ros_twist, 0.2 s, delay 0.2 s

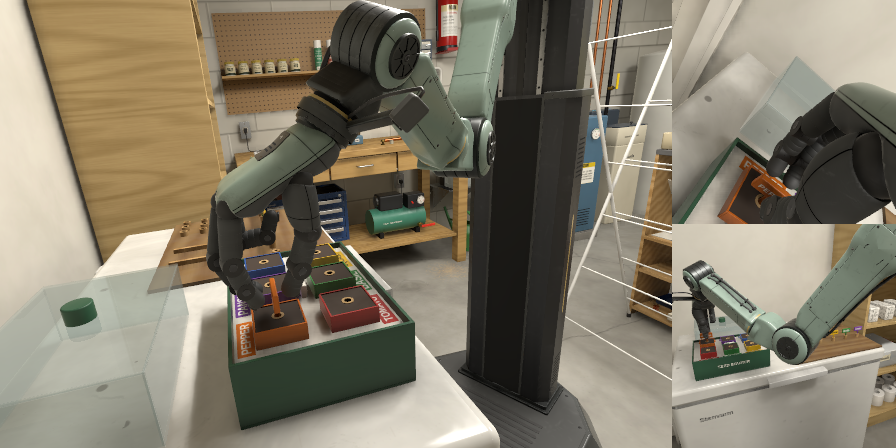R 731 79 123, 2 -6 -100, 90 -44 4, 18, tips 20 38 149, 30 75 150, 9 75 150, -14 48 79. Base. Camera 915 393 297, -63 -71 -30, -73 68 -8

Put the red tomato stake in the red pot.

twist: {linear: {x: -0.052, y: -0.074, z: 0.028}, angular: {x: 0.00, y: 0.00, z: 0.00}}
gripper: {position: 0.018}
thumb: {thumb_x: 0.000, thumb_y: 0.000, thumb_z: 0.000}
index: {index_x: 0.000, index_y: 0.000, index_z: 0.000}
middle: {middle_x: 0.000, middle_y: 0.000, middle_z: 0.000}
ring: {ring_x: 0.000, ring_y: 0.000, ring_z: 0.000}
cmd_vel: {linear: {x: 0.000, y: 0.000}, angular: {z: 0.00}}
